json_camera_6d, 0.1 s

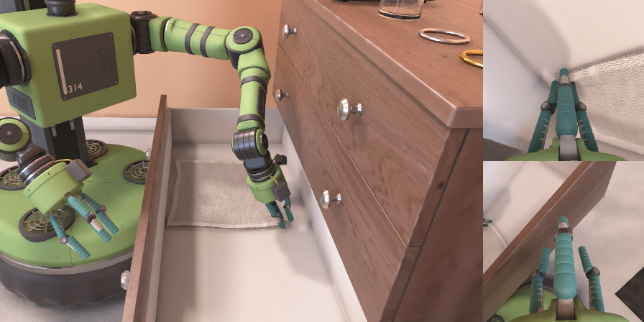R -249 138 715, 64 76 10, -28 35 -89, 62. L 103 142 992, 37 78 51, -93 34 15, 19. Camera 961, 6 -85 -53
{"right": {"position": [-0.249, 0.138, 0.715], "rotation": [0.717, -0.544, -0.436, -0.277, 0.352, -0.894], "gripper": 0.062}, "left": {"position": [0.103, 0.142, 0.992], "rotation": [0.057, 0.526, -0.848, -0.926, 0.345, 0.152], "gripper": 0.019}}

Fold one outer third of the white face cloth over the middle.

{"right": {"position": [-0.249, 0.138, 0.715], "rotation": [0.717, -0.543, -0.436, -0.277, 0.352, -0.894], "gripper": 0.062}, "left": {"position": [0.101, 0.141, 0.997], "rotation": [0.058, 0.528, -0.848, -0.927, 0.344, 0.151], "gripper": 0.015}}
